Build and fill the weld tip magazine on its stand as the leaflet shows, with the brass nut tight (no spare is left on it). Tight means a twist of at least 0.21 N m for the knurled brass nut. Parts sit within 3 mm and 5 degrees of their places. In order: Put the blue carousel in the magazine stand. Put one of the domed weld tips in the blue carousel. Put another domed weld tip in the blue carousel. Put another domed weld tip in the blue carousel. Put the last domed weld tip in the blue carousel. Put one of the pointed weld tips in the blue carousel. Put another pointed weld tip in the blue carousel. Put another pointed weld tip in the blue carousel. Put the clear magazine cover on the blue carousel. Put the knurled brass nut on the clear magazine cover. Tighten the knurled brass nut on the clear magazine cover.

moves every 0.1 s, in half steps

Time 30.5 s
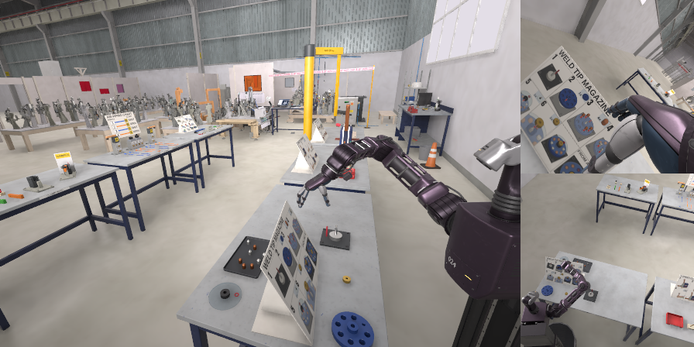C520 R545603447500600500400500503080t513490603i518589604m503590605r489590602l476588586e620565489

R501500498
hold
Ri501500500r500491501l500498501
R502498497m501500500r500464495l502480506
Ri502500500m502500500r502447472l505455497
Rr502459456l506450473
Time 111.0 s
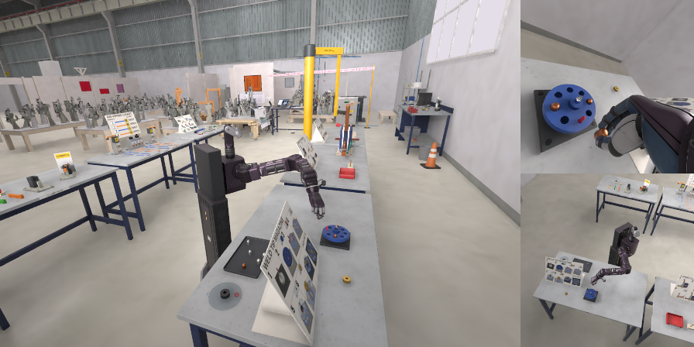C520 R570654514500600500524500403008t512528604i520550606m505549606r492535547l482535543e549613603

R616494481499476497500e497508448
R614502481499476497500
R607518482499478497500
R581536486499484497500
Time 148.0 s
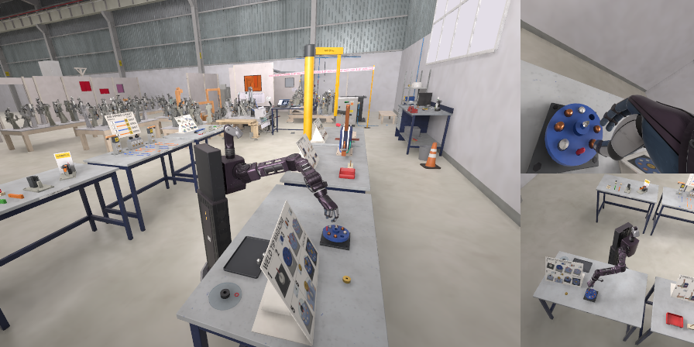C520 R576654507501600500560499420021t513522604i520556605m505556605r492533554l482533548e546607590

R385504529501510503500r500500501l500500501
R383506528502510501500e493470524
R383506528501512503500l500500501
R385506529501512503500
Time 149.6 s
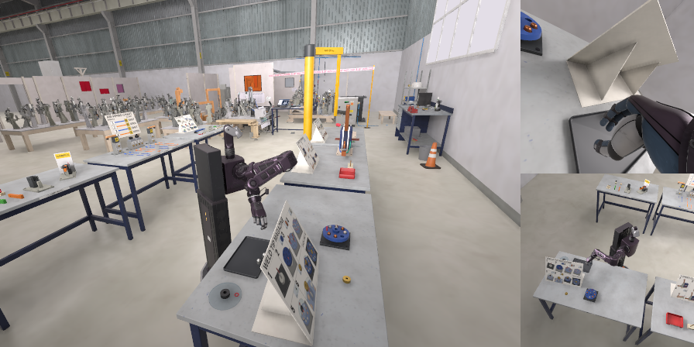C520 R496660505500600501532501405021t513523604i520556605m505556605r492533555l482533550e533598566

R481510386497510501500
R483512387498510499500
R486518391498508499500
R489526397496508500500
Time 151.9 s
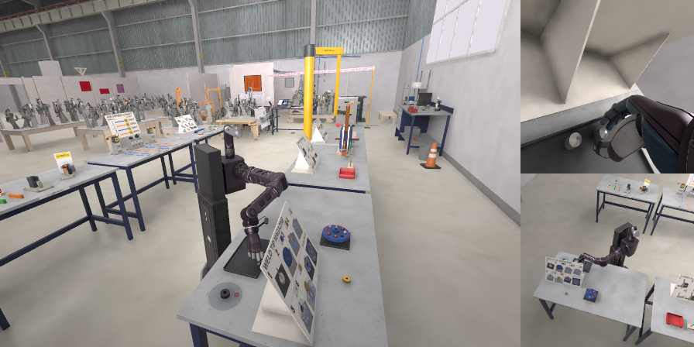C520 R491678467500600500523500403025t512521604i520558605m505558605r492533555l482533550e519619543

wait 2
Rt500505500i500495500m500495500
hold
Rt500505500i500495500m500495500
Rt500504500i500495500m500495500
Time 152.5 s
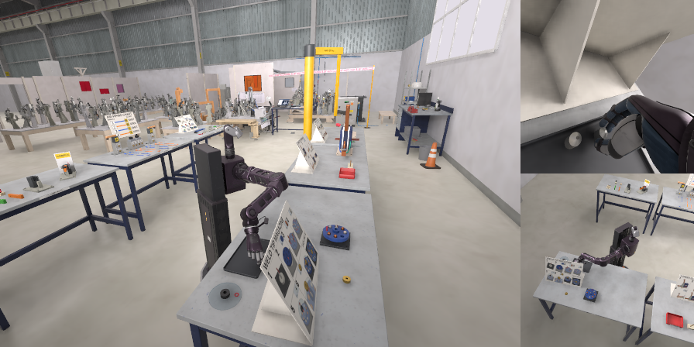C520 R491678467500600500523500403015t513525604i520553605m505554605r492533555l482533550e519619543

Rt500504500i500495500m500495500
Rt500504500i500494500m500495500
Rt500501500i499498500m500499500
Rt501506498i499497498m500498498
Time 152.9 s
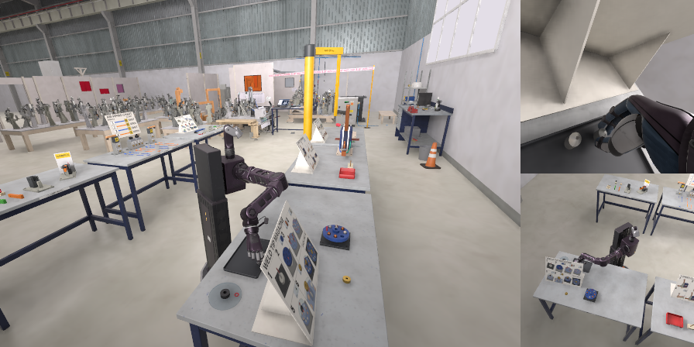C520 R491678467500600500523500403010t512527605i521550606m506550606r492533555l482533550e519619543

Rt501511497i499496498m500496498r500500498l501500498
Rt501513496i499494498m499495498
R501486503r500500497
R500462504t501512496i498492498m499494498l501500498
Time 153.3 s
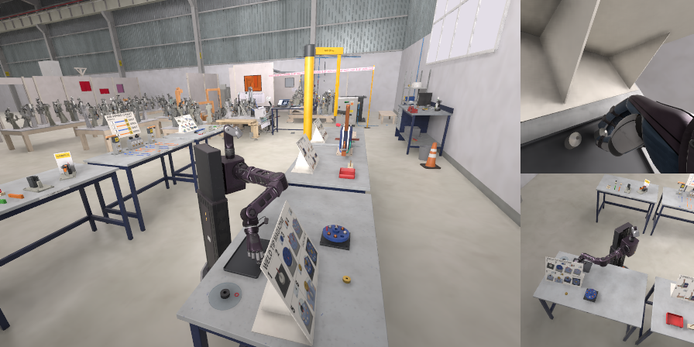C520 R491678467500600500523500403009t512528604i520550606m505549605r492533553l482533548e519619543

R503438520r500500498
R507424545500498500500r500500498l500500498
R510430572500494500500e533438544
R514450597500492500500t502512496r500500498l500500498e538434556
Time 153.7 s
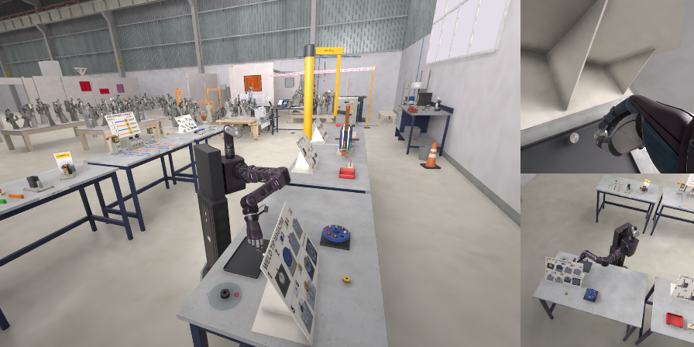C520 R492665474500600499524499403008t512528604i520550606m504549605r492533551l482533546e524611549

R517472613502490501500e541438566
R518482618502490501500
R518486618502488501500i499492497r500501498l500501499
R517488620502488501500
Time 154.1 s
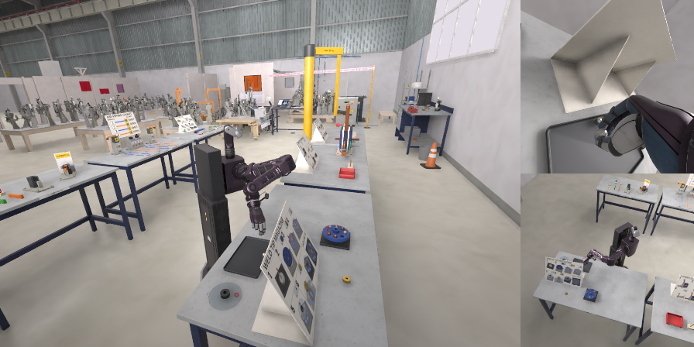C520 R495660497500600499531499405008t512528604i520550606m504549605r492533549l482533544e531600563

R524488617503488499500
R537486610503488499500
R562486585503486499500
R588488552502486501500t501512496r500501499l500501499
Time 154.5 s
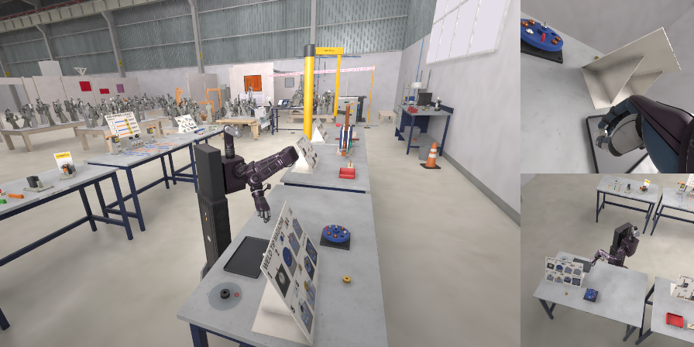C520 R503657518501600499538499408008t512528604i520549606m504549605r492534548l482534544e538594580

R606490516502486501500
R611492487502486501500
R611494470501486498500
R609494465501488498500r499501500
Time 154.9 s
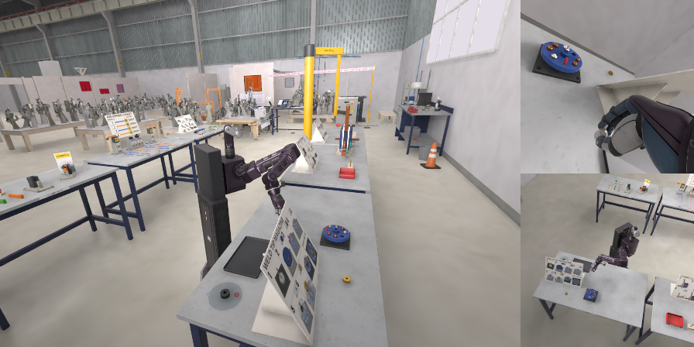C520 R522656518500600500546501411008t512528604i520549606m504549605r492535547l482535543e541594592

R611492466498488499500
R611492466498488499500
R611494466498486499500e504514484
R607494464499488497500
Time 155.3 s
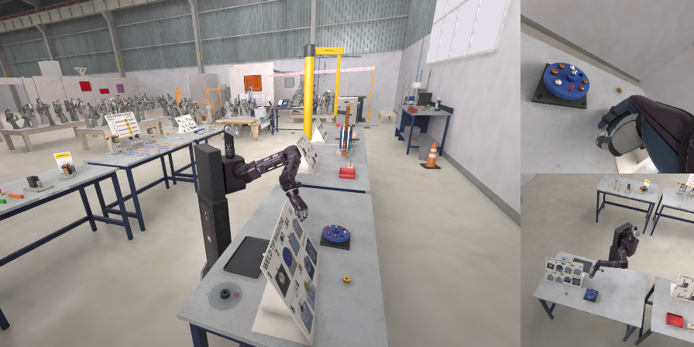C520 R547655510499600500555501416008t512528604i521549606m504549605r491536547l482535543e543597592

R609492465499488497500
R607494464498488499500
R610494463498488499500
R610496463499490497500
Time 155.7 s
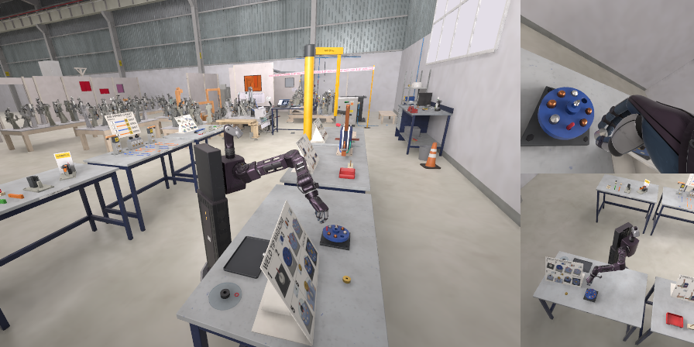C520 R570654503499600500561501421008t512528604i521549606m504549605r491536547l482535543e544603585

R605506465499492497500
R597524467499492497500
R574540475499494497500
R540552486
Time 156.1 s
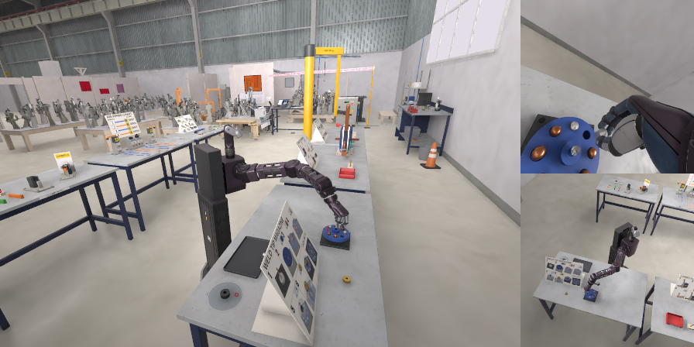C520 R589658497499600500566501424008t512528604i521549606m504549605r491536547l482535543e542614573

R514544496
R500522500
hold
hold
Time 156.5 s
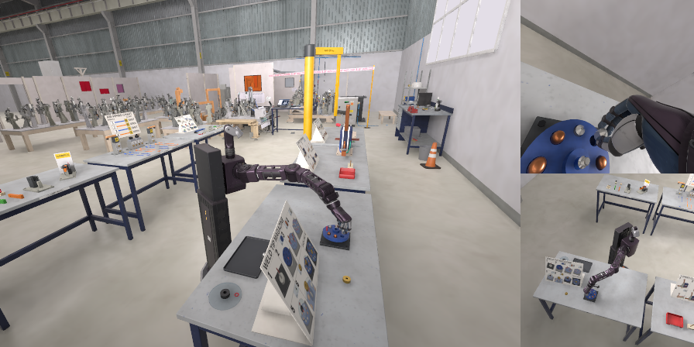C520 R592664496500600500566500425008t512528604i521549606m504549605r491536547l482535543e542618571

hold
hold
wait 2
R495500502
hold
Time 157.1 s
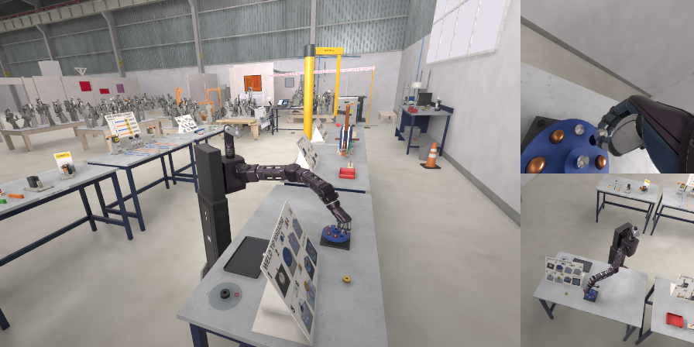C520 R591664496500600500566500425008t512528604i521549606m504549605r491536547l482535543e542618571

hold
hold
R498506503
R496514503
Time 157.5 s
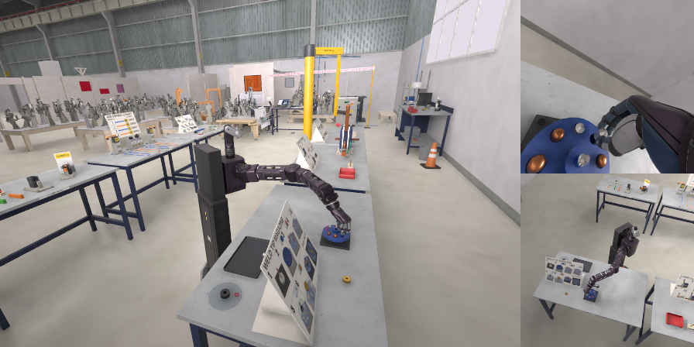C520 R591665496500600500566500425008t512528604i521549606m504549605r491536547l482535543e542618571

R496518503
R497516501
R497514501
R497514501
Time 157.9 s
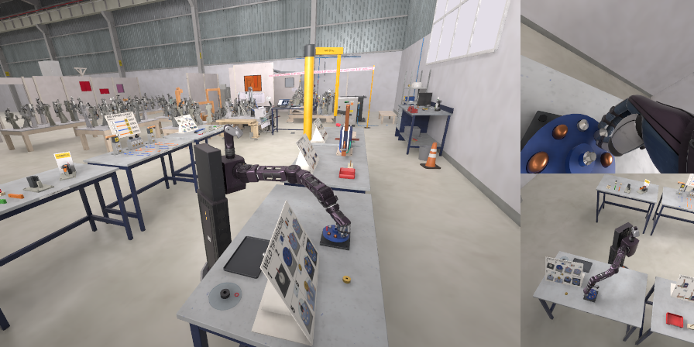C520 R591669496500600500566500425008t512528604i521549606m504549605r491536547l482535543e543620571

R498508503e498498492
R498502503e498500495
Re498500495
hold
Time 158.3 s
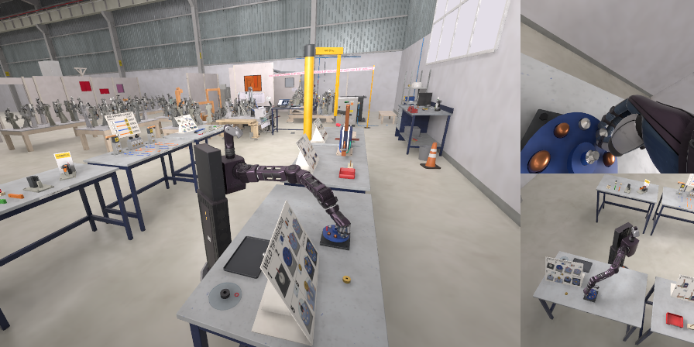C520 R591670496500600500566500425008t512528604i520549606m504549605r491536547l482535543e543619571

Ri498492496m501495497
hold
Rt501506499i499496499m500497499
R499496502t500501500i500500501m499500501
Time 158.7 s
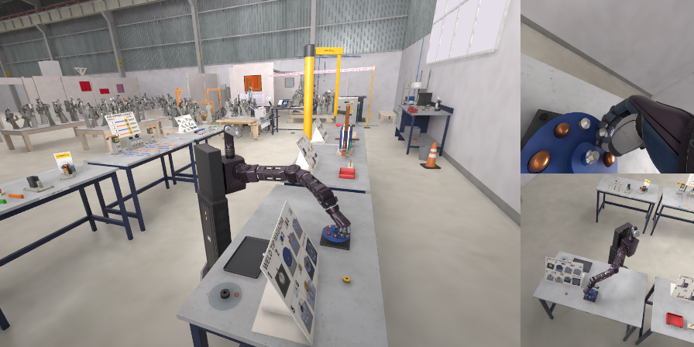C520 R591670496500600500566500425009t512528605i521550605m505549605r491536547l482535543e542619571

Rt500498500i500502501m499502501
R496494503t500496500i500504500m499504500
R496486503t500494499i500507499m500507499r500500501l500500501
R498468503t501496499r500497503l501498502
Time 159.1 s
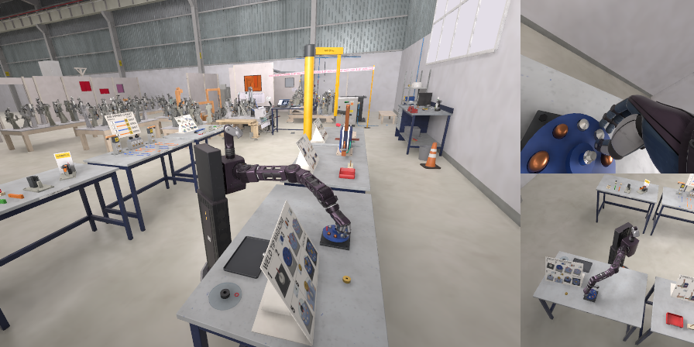C520 R591669496500600500566500425017t512524604i521554606m504554606r491536547l482535543e542619571

R499452502t501499500i499503500m501503500r500499505l500498504
R499438502r500499503l500499503
R497436501r500500502l500500502
R496446503i500499500r500500502l501500501
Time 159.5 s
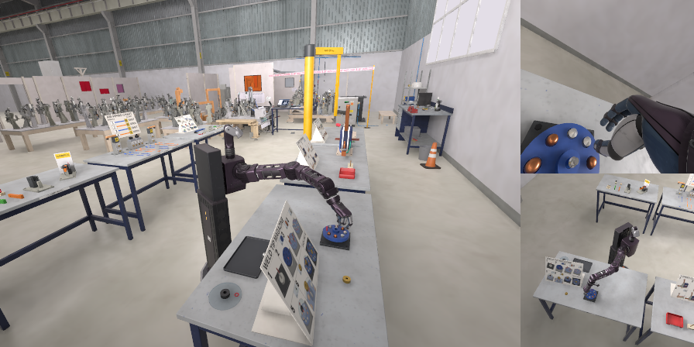C520 R591657496500600500566500425021t513523604i520557606m505557606r491534552l482533547e541614571

R496464503l501500501
R499482502r500500502l500500501
Rr500500502l500500501
Rl500500501
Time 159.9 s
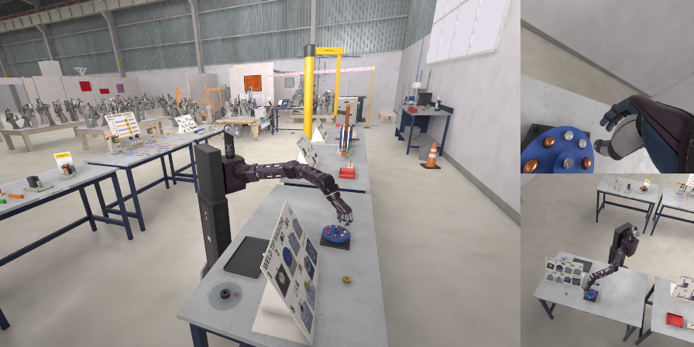C520 R591653496500600500566500425021t513523604i520556606m505557606r491534555l482533548e541613570

Rr500500501l500500501
Rr500500501l500500501
Rl501500501 B498500502
B494501505
B489503509
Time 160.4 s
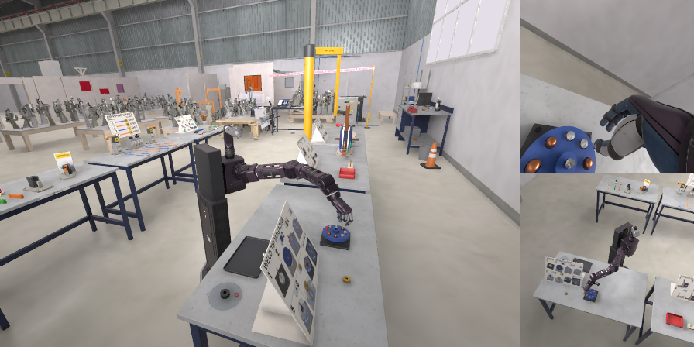C520 R591653497500600500566500425021t513523604i520556606m505557606r491534555l482533550e540613571

B485504512
B480505516
B476505520
B471506523
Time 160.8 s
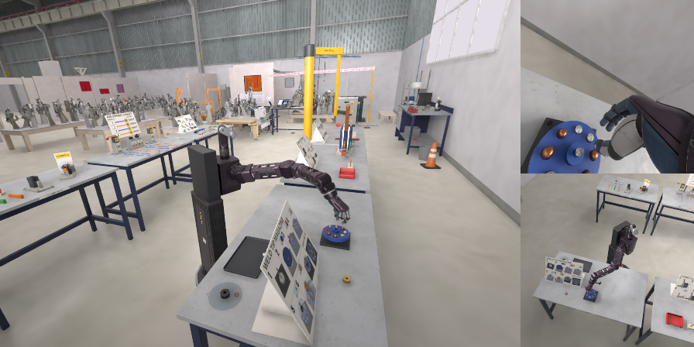C520 R589653501500600500569500428021t513523604i520556606m505557606r491534555l482533550e535613572

B467507527
B463508530
B460508533
B456509536
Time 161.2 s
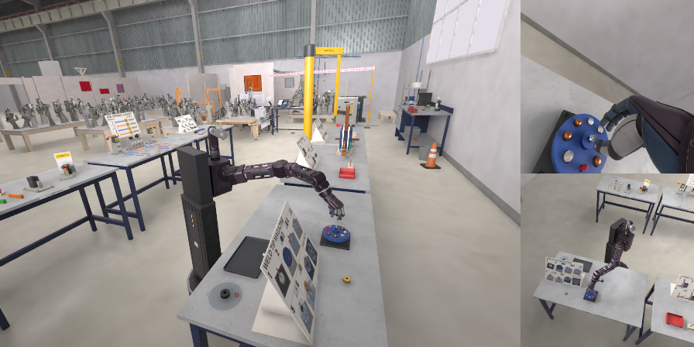C520 R585653508500600500575500434021t513523604i520556606m505557606r491534555l482533550e525613575

B452510540
B448510542
B445511545
B442511547
